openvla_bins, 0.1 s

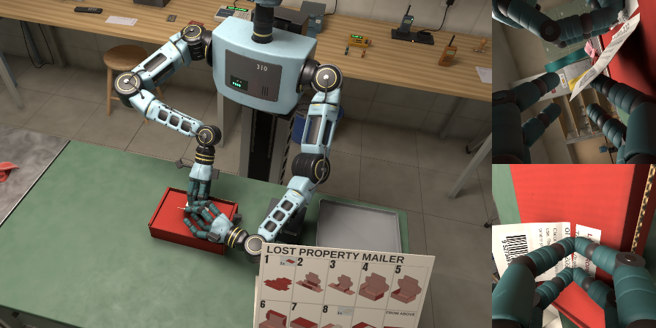R -158 126 1196, -19 97 16, 16 -12 98, 0, tips 18 -3 130, 19 6 130, -19 4 131, -19 -5 131. L -159 145 1112, -85 -41 34, -20 83 52, 28, tips 18 22 131, 19 -22 131, -19 -22 131, -19 22 131. Base. Camera 1882, 5 -67 -74

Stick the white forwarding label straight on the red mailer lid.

128 128 128 128 128 128 0 128 128 128 128 128 128 128 128 128 128 128 128 128 128 128 128 128 128 63 128 128 128 128 128 128 128 128 128 128 128 128 128 128 128
